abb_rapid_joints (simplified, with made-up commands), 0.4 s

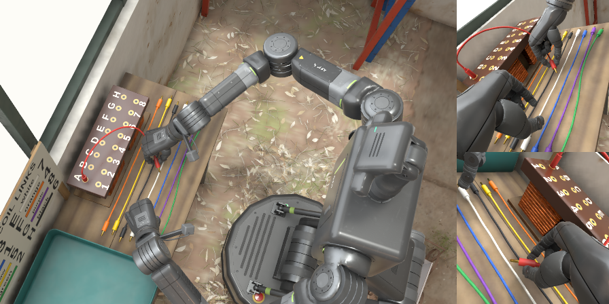R joints 73 27 -84 88 53 -49 41, 554 -13 48, -4 14 -99, 87 49 3, 2, tips 15 35 125, 16 58 126, 7 45 63, -10 42 56, -22 41 51. L joints 37 34 -24 101 67 -74 -10, 502 147 95, -5 -25 -97, -71 69 -14, 9, tips 15 -31 125, 15 -64 126, 6 -44 74, -10 -40 66, -21 -39 59. Torso joints 256. Base. Camera 341 439 1509, 1 -35 -94, -94 -32 10
T_ROB_R: MoveAbsJ [72.8,27.3,-83.8,88.0,53.5,-49.4,40.9], v10, fine, tool0;
T_ROB_R: g_MoveTo 1.6;
T_ROB_R: Set_thumb [15.0,34.8,124.7];
T_ROB_R: Set_index [15.8,57.6,125.6];
T_ROB_R: Set_middle [6.8,45.2,63.3];
T_ROB_R: Set_ring [-10.4,42.1,56.0];
T_ROB_R: Set_little [-21.6,41.0,51.5];
T_ROB_L: MoveAbsJ [36.5,34.0,-23.9,101.1,66.9,-73.5,-10.3], v10, fine, tool0;
T_ROB_L: g_MoveTo 8.5;
T_ROB_L: Set_thumb [15.0,-30.6,124.6];
T_ROB_L: Set_index [15.3,-64.3,125.9];
T_ROB_L: Set_middle [6.4,-44.0,74.1];
T_ROB_L: Set_ring [-9.8,-40.3,65.9];
T_ROB_L: Set_little [-21.2,-38.9,59.4];
Set_torso [256.2];
Set_base [0.0,0.0,0.0];

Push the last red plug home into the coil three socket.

T_ROB_R: MoveAbsJ [76.5,28.4,-84.2,95.3,49.0,-53.2,39.5], v100, fine, tool0;
T_ROB_R: g_MoveTo 0.0;
T_ROB_R: Set_thumb [16.0,48.3,120.6];
T_ROB_R: Set_index [17.7,44.8,121.9];
T_ROB_R: Set_middle [6.7,45.1,63.1];
T_ROB_R: Set_ring [-10.6,42.4,55.5];
T_ROB_R: Set_little [-21.2,41.0,51.6];
T_ROB_L: MoveAbsJ [32.3,34.6,-23.8,101.0,66.5,-70.2,-13.0], v80, fine, tool0;
T_ROB_L: g_MoveTo 8.6;
T_ROB_L: Set_thumb [14.9,-30.8,124.5];
T_ROB_L: Set_index [15.1,-64.7,125.9];
T_ROB_L: Set_middle [6.4,-43.2,73.4];
T_ROB_L: Set_ring [-9.9,-40.6,65.1];
T_ROB_L: Set_little [-20.5,-39.4,58.6];
Set_base [-0.2,-0.2,0.0];
